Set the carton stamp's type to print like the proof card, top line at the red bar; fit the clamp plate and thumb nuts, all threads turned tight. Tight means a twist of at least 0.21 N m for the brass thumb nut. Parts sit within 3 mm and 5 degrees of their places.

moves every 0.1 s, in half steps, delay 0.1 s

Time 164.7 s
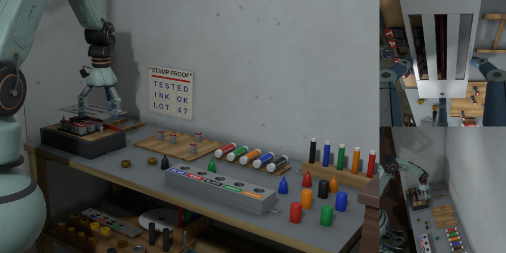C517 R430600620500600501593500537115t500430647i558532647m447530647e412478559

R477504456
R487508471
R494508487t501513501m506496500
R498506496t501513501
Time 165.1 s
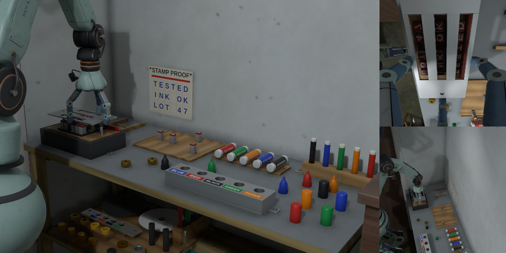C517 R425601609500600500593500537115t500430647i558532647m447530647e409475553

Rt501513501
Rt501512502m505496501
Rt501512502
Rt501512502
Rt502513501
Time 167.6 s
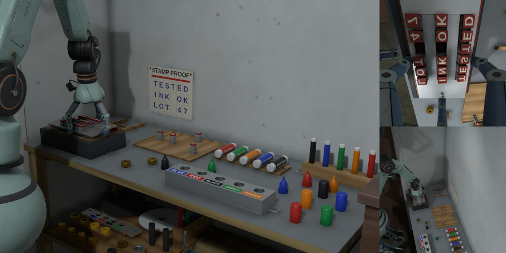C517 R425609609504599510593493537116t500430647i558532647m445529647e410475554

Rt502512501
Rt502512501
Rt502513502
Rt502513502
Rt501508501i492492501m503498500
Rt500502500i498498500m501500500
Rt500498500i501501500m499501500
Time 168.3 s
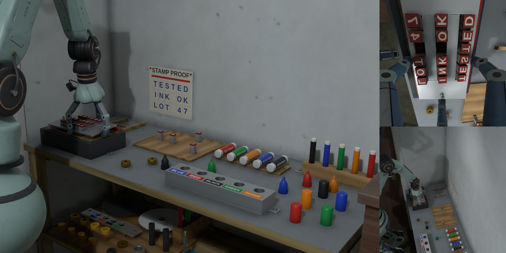C517 R425609609504599510593493537116t500430647i558532647m446529647e410475554

Rt500497500i503501500m497502500
Rt500494500i506503500m492505500
Rt500494500i507505500m489507500
Rt500496500m491506499
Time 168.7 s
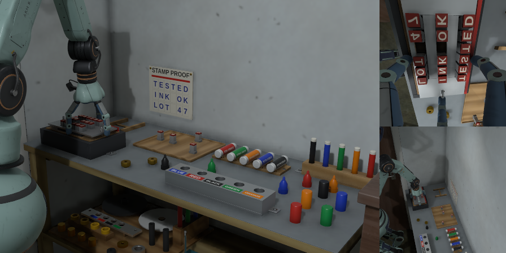C517 R425608609504599510593493537127t500425647i562534647m440532648e410475554

Rt500499500m496504499
Rt500501500
hold
Rt500501500
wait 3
R500496500
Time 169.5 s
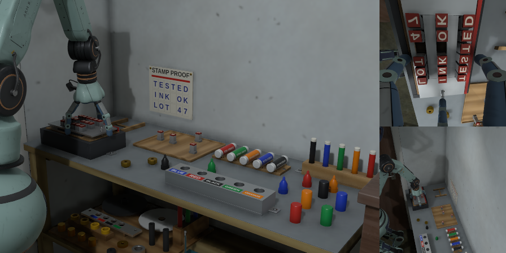C517 R425608609504599510593493537136t500423646i566538647m434538647e410475554

R500484500
R500470500
R503462499
R507464497498494499500t500509500i493496500m507496500
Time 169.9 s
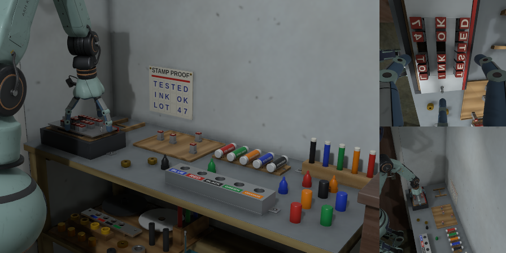C517 R425604609504599510593493537136t500423646i566538647m434538647e409474552

R522478487497480498500t500512500i490495500m510494500
R540490475497464498500t500511500i490495500m510495500
R560498461495446497500t500507500i491495500m510495500
R576500450493432496500t500505500i490494500m510495500
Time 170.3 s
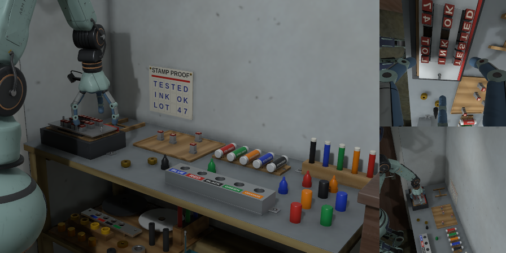C517 R431600605503600509583493555113t500435647i556533647m444532647e409472547

R590500442491418495500t500504500i490494500m510494500
R598500437491410495500t500506500i490495500m510494500
R603502433492406498500t500507500i490494500m510494500
R599502435492408498500t500509500i490494500m510494500
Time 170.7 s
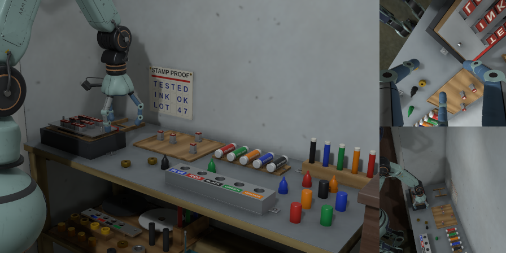C517 R451600592501600505536495593091t500442647i545526647m456525647e414472543

R594506440492414498500t500509500i490494500m510494500
R580516447494424499500t500509500i490494500m510494500
R561536460494442499500t500511500i489494500m511494500
R542548472497460498500t500512500i490494500m510494500
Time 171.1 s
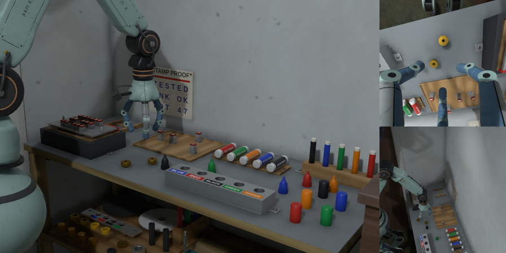C517 R470602579499600502477498597065t500453647i533519647m468518647e423475543

R523546485498478499500t500512500i495497500m505497500
R508536495t500512500i496498500m503498500
Rt500502500i496498499m504498499
Rt500501500i498499500m501499500
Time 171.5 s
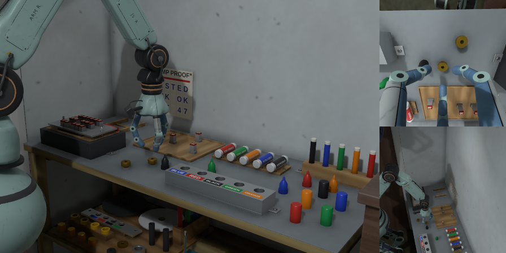C517 R474611576499600500463500593044t500468647i525515647m475514647e430480546

R500500500t500503499i497498499m503498499
Rt500509498i493496497m507496497
Rt500502500i500500499m500501500
Rt500503500i497498499m503498499
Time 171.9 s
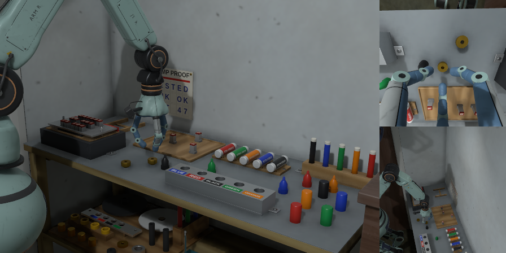C517 R474611576500600500464500593033t500472646i520512645m480511645e431480546

R500502500t500500501i504502502m496502502
hold
hold
Rm498501500
hold
